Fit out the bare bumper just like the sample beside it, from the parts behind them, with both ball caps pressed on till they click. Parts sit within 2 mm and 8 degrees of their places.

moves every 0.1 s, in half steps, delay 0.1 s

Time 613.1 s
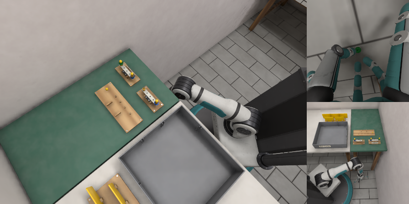C568 R532852353500600500452500412026t500479647i610464632m512517646r487517647l387463629e546688346

R500516500500538500500
R500516500500534500500
R500512500500526500500
R500506500500518500500
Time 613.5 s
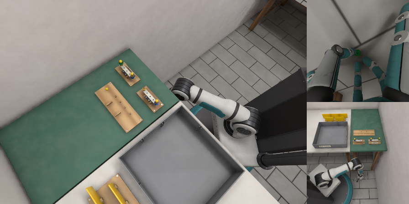C568 R532856353500600500428500430026t500479647i610464632m512517646r487517647l387463629e545692346

R500502498
hold
R500500500
hold
hold
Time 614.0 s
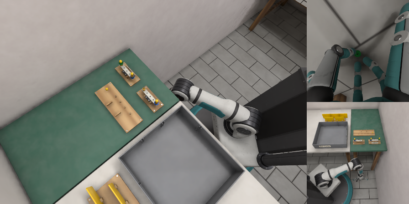C568 R532857353500600500425500434026t500479647i610464632m512517646r487517647l387463629e545693346

hold
R500506500
R500512500
R500514500
R500508502
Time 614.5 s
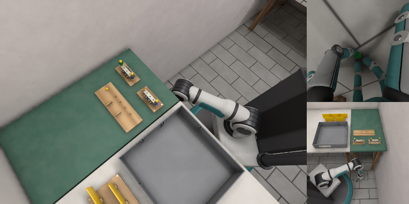C568 R532859353500600500425500434026t500479647i610464632m512517646r487517647l387463629e545695346

R500504500
hold
hold
hold
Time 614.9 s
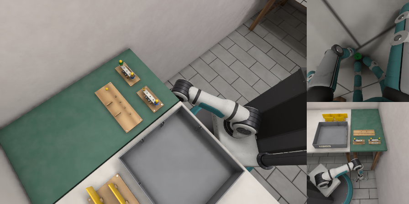C568 R532860353500600500425500434026t500479647i610464632m512517646r487517647l387463629e545696346

hold
Rt500504500i503499497m498498500r502497500
R500500500t500505500m497497500r503496500
Rt500506500m497496500r503496500
Rt500506500m497496500r503496500
Rt500506499m497496500r503496500
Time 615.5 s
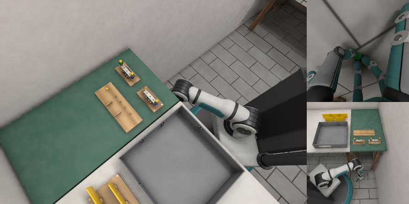C568 R532860353500600500425500434018t500483647i610464632m510514647r490514647l387463629e545696346

Rt500507499m497496500r503496500
Rt500503498m500499499r501499499
Rt500507496i501499499m498496497r503496497l501501501
Rt500508495i499500501m497496496l503501503
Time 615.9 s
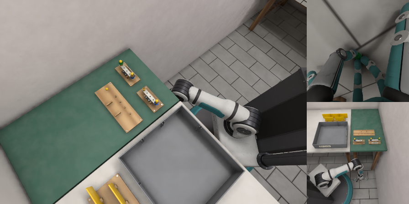C568 R532859353500600500425500434014t500485648i611464631m509512647r491512647l387463629e545696346

Ri498500502m497496497r503496497l504502504
Rt500507497i497501502l504501504
Ri497501502m498497499
Rt500505498i497501502r503496498l502501502
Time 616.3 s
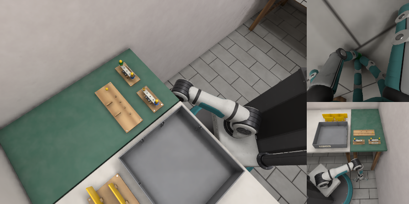C568 R531859353500600500425500434009t500489646i607465634m507510645r492511646l391465633e545696346

R502504500500502500500t500502499i495502504r502497499
Rt500503498i495502504m498497498r502497498l502501501
Ri494502504m497497498r503497498l503501502
Rt500505498i495502503m497496498r503496498l503501502
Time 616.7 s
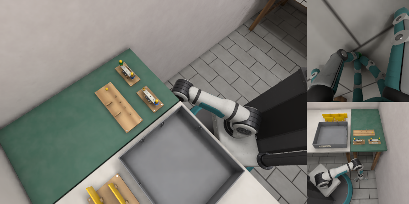C568 R531859353500600500424500435006t500491645i602467638m508510645r493509645l394466635e545696346

Rt500505497i495502503m496496497r504496497l506502504
R502502498t500506496i495502503m496495497r504495497l506502504
R502500498t500507495i494502503m495494496r504495496l507502504
R502494500i494502503r504495497l507502504
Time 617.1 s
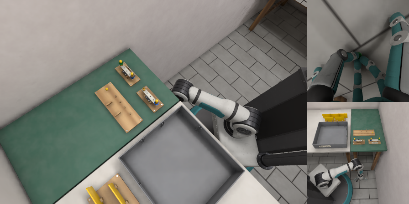C568 R531859353500600500424500435005t500491645i596469641m507509645r493508645l400468639e545696346

R502488500t500507496i495501503l507502504
R500482500l506502503
R500480500l505502503
R498482500
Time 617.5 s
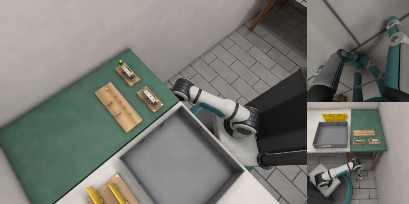C568 R532857353500600500424500435005t500491645i591470644m507510645r493508645l407470643e545694346

R500486500
R500490500
hold
hold
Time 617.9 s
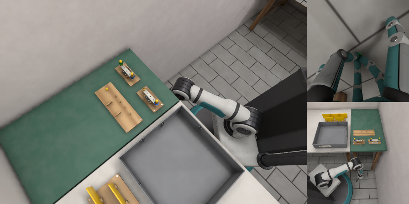C568 R532854353500600500424500435005t500491645i590470645m507509645r493508645l410471645e545691346

hold
hold
hold
R502492502
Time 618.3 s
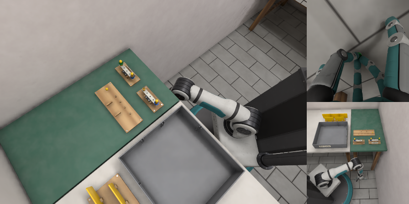C568 R532855353500600500424500435005t500491645i590470645m507509645r493508645l410471645e545691346

R504484506500504500500
R506470512500508500500
R507458516500510500500
R507446522500512500500
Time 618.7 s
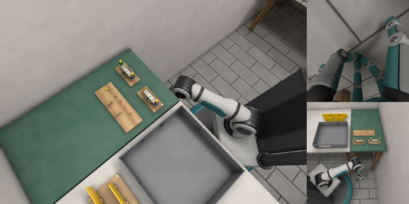C568 R532850355500600500422500438005t500491645i590470645m507509645r493508645l410471645e546688347

R511436524500514500500
R511428524500516500500
R511422526500516500500
R511416526500516500500
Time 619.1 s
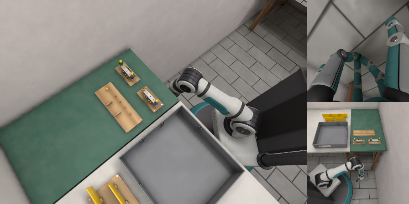C568 R535836360500600500415500447005t500491645i590470645m507509645r493508645l410471645e551676350

R513414526500516500500
R513414526500516500500
R511416526500516500500
R509414522500514500500
